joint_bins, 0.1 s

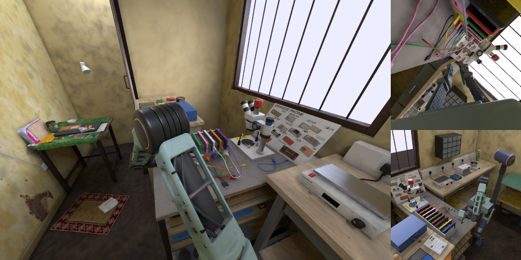R joints -23 38 1 103 -63 94 -1, 479 -70 947, 0 -97 -24, 83 -14 54, 20. Torso joints 227. Base. Camera 6 107 1391, 83 -27 -48, -31 -95 0

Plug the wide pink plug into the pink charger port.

137 127 135 116 143 135 88 37 128 128 128 128
